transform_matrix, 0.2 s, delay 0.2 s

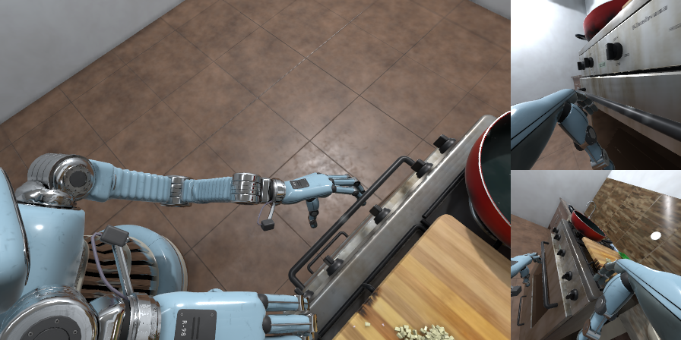R 597 -43 919, 0 0 -100, 100 0 0, 108, tips 16 23 126, 25 155 127, 7 155 127, -11 156 122, -28 156 103. L 774 178 637, 41 -41 -82, -88 -41 -24, 108, tips 16 -23 126, 23 -154 128, 6 -156 127, -11 -156 122, -28 -156 103. Camera 635 -27 1373, -9 40 -91, 100 3 -8
right matrix: 0.002 1.000 -0.001 0.597 1.000 -0.002 0.000 -0.043 0.000 -0.001 -1.000 0.919; gripper: 0.108; thumb: 0.016 0.023 0.126; index: 0.025 0.155 0.127; middle: 0.007 0.155 0.127; ring: -0.011 0.156 0.122; little: -0.028 0.156 0.103
left matrix: 0.239 -0.880 0.411 0.774 -0.815 -0.412 -0.408 0.178 0.528 -0.238 -0.815 0.637; gripper: 0.108; thumb: 0.016 -0.023 0.126; index: 0.023 -0.154 0.128; middle: 0.006 -0.156 0.127; ring: -0.011 -0.156 0.122; little: -0.028 -0.156 0.103

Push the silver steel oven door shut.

right matrix: 0.007 1.000 -0.001 0.597 1.000 -0.007 0.001 -0.047 0.001 -0.001 -1.000 0.919
left matrix: 0.131 -0.884 0.449 0.761 -0.874 -0.317 -0.369 0.187 0.469 -0.344 -0.814 0.642; gripper: 0.093; thumb: 0.016 -0.034 0.127; index: 0.025 -0.142 0.128; middle: 0.006 -0.142 0.127; ring: -0.011 -0.142 0.122; little: -0.028 -0.147 0.106
